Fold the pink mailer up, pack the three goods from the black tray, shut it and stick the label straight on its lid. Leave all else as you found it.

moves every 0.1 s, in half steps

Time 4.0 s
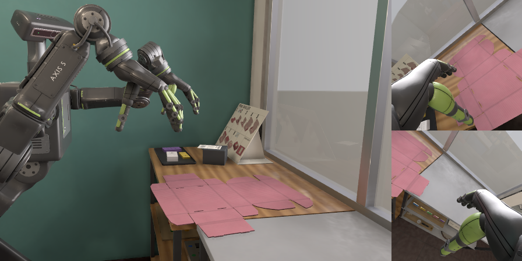C510 R475526419500600501597500523096t515488623i521606624m504606625r487607622l472604602e409536397 L486532535499600500403499478096t515512623i521394624m504394625r487393622l472396602e439523593

B500456494
B500461495
L498498502 B500467496
B500473496
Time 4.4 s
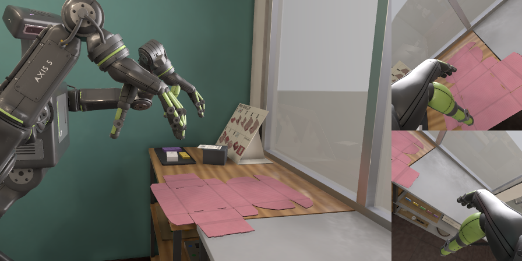C510 R477526398500600501598500522096t515488623i521606624m504606625r487607622l472604602e411536380 L490532515499600500402499479096t515512623i521394624m504394625r487393622l472396602e444523575

B500479497
B500486498
B500493499
hold
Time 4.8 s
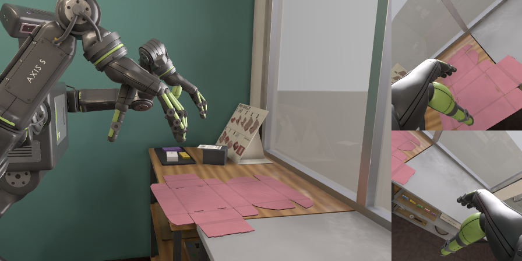C510 R478526393500600501598500521096t515488623i521606624m504606625r487607622l472604602e412536373 L491532509499600500402499480096t515512623i521394624m504394625r487393622l472396602e446523568

hold
hold
hold
hold
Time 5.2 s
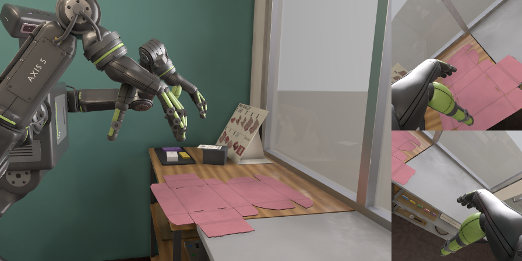C510 R478526393500600501598500521096t515488623i521606624m504606625r487607622l472604602e412536373 L491532509499600500402499480096t515512623i521394624m504394625r487393622l472396602e446523568

L498498500m500501500
Li498500500m500515500r500508501l500501501
Li496500500m500547485r500538496l502520507
Li495500500m501555465r502563471l505552498
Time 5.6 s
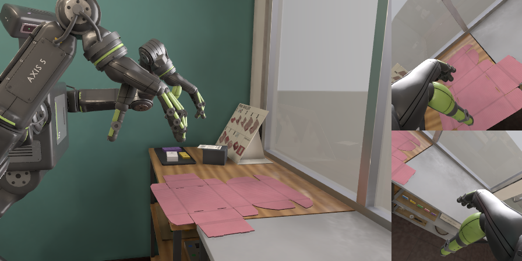C510 R478526393500600501598500521096t515488623i521606624m504606625r487607622l472604602e412536373 L491532509499600500402499480086t515512623i518395624m504427619r487418621l473407607e446523568

Lm502543453r502554450l507563471
Li498500500m502518464r502528451l505542452
Lr501505472
Lm501501494l500500482
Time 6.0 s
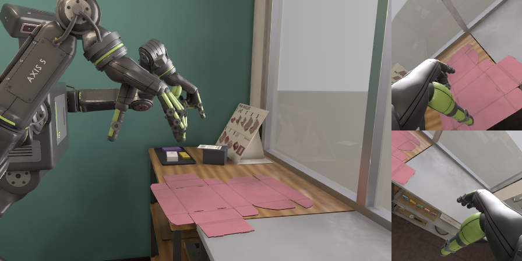C510 R478526393500600501598500521096t515488623i521606624m504606625r487607622l472604602e412536373 L491532509499600500402499480072t515512623i516395624m506456576r490460569l478462565e446523568

Lr500499497
Rm500499500 Lr500500499l501500498
Ri498500500m500485500r500492501l500499501 Lr500500499
Ri496500500m500453485r500462496l502480507
Ri495500500m501445465r502437471l505448498
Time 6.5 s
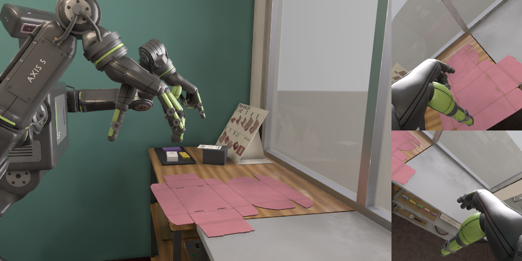C510 R478526393500600501598500521096t515488623i520606624m504597625r487602622l472603603e412536373 L491532509499600500402499480072t515512623i516395624m507456574r490460566l479461560e446523568

Rm502457453r502446450l507437471
Ri498500500m502482464r502473451l505458452
Rr501495472
Rm501499494l500500482
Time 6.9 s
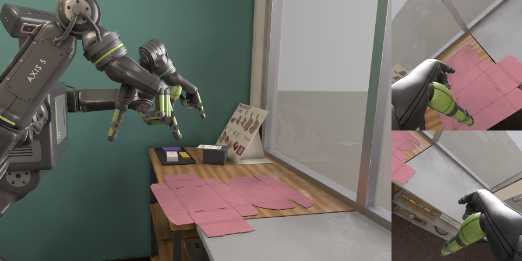C510 R478526393500600501598500521072t515488623i516605624m506544576r490540569l478538565e412536373 L491532509499600500402499480072t515512623i516395624m507456574r490460566l479461560e446523568

hold
Rr500500498l501500498
R500500502r500500499
R504506503502500502500
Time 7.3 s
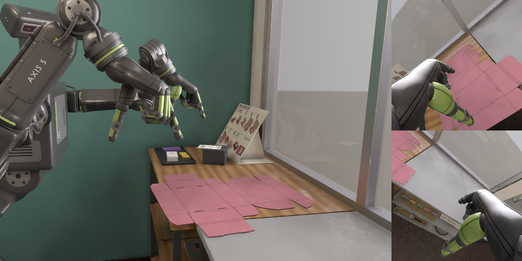C510 R478526393500600501598500521072t515488623i516605624m506544574r490540566l479539560e412536373 L491532509499600500402499480072t515512623i516395624m507456574r490460566l479461560e446523568

R511514505504500501500
R517520508506500501500e509518505
R521526509508500503500e515522508
R526532513508500503500e517524510
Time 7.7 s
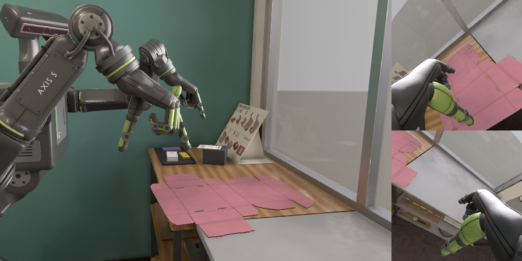C510 R483532395497600507598501521072t515488623i516605624m506544574r490540566l479539560e413539374 L491532509499600500402499480072t515512623i516395624m507456574r490460566l479461560e446523568

R530540516511500505500e515526510
R535544522511500505500e518526512
R540548529511498505500e520528514
R545552536511496505500e526528517
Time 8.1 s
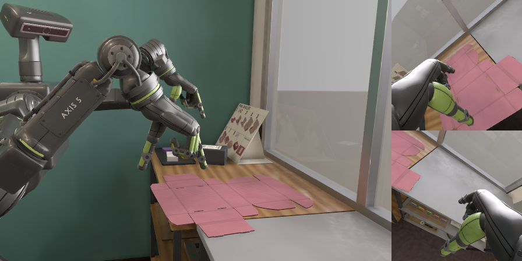C510 R492542400493599515597504523072t515488623i516605624m507544574r490540566l479539560e417544376 L491533509499600500402499480072t515512623i516395624m507456574r490460566l479461560e446523568

R548554544511496505500e531528520
R549556554511496505500e533530524
R550558562509494505500e538528527
R552558570507492505500e540522529
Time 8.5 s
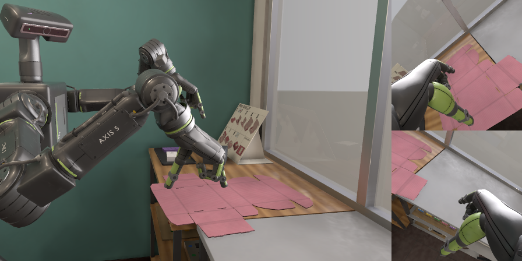C510 R503555412487597521596507527072t515488623i516605624m506544574r490540566l479539560e425550381 L491532509499600500402499480072t515512623i516395624m507456574r490460566l479461560e446523568

R551556578504492503500e543520533
R547552583504490501500e543514533
R544548589502488502500e543510535
R540544592498488500500e545504536
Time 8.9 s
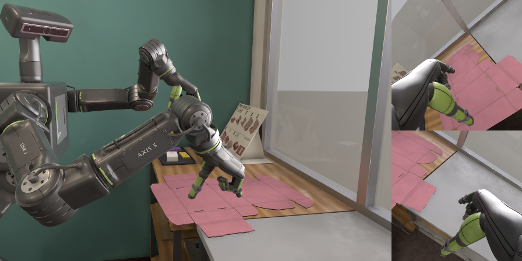C510 R514567430482596522593509535072t515488623i516605624m507544574r490540566l479539560e435553388 L491532509499600500402499480072t515512623i516395624m507456574r490460566l479461560e446523568

R538542592496488499500e545500538
R534538590494488497500e543496539
R530532587492488497500e541492539
R525526581491488495500e539488537
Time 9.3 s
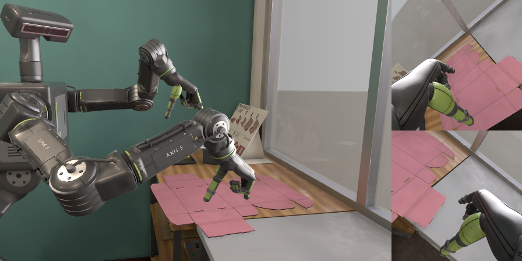C510 R522576449481597515590510543072t515488623i516605624m507544574r490540566l479539560e446552397 L491532509499600500402499480072t515512623i516395624m507456574r490460566l479461560e446523567

R522524576491488493500e537484535
R519520568489490493500e533482534
R516516558489490493500e530482532
R515512552489490491500e526480529
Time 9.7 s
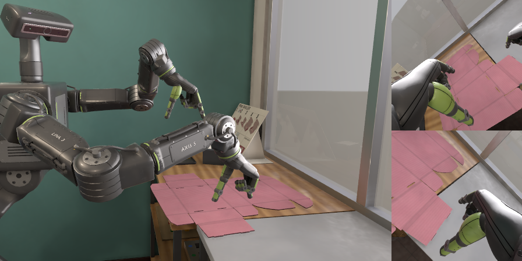C510 R528581462485599505586511550072t515488623i516605624m507544574r490540566l479539560e453548405 L491533509499600500402499480072t515512623i516395624m507456574r490460566l479461560e446523567

R512508545489492491500e524480527
R511506535489494493500e519482524
R508506529491494493500e517488522
R507502523493494493500e512488517
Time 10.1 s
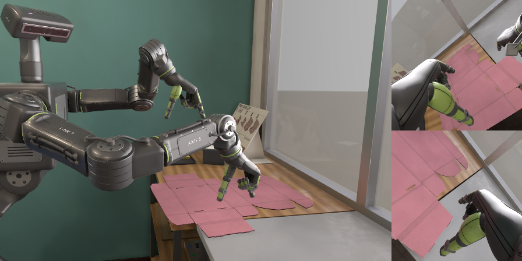C510 R531583469489599497584511553072t515488623i516605624m506544574r490540566l479539560e458544410 L491533509499600500402499480072t515512623i516395624m507456574r490460566l479461560e446523567

R504500518495496495500e510488513
R501498510496498499500e508494511
Re505498507
R498498502
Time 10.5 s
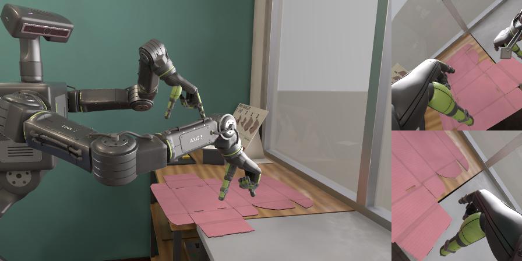C510 R532583471491599494583511554072t515488623i516605624m507544574r490540566l479539560e459542412 L491533509499600500402499480072t515512623i516395624m507456574r490460566l479461560e446523567

R498498502500500498500
hold
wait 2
R496496501
R494494501
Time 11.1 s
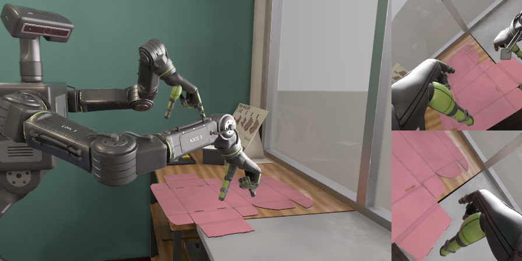C510 R532583471491599494583510554072t515488623i516605624m507544574r490540566l479539560e459542411 L491532509499600500402499480072t515512623i516395624m507456574r490460566l479461560e446523567

hold
R496496503
hold
hold
R503504504t500504501i500496501 L500526544500502500500t500496501i500504501e487498558
